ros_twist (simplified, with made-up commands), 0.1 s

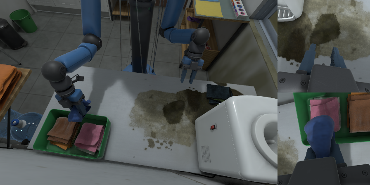R 653 -187 958, 34 18 -92, 6 -98 -17, 26. L 390 320 951, 53 0 -85, 0 -100 0, 36. Base. Camera 806 102 1540, -45 -5 -89, -15 99 2

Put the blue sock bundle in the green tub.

right_twist: {linear: {x: 0.142, y: 0.096, z: -0.032}, angular: {x: 0.16, y: 0.10, z: 0.04}}
right_gripper: {position: 0.022}
left_twist: {linear: {x: 0.000, y: 0.000, z: 0.000}, angular: {x: 0.00, y: 0.00, z: 0.00}}
left_gripper: {position: 0.036}
cmd_vel: {linear: {x: 0.000, y: 0.000}, angular: {z: 0.00}}
